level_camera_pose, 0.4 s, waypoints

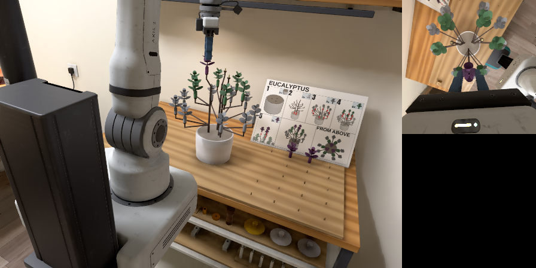R 35 195 929, 1 100 0, 7 0 -100, 29. Base. Camera 1466, 3 48 88, 100 -5 0
R509549482501600500507500400029 B500500500

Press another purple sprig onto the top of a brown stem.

R510541482
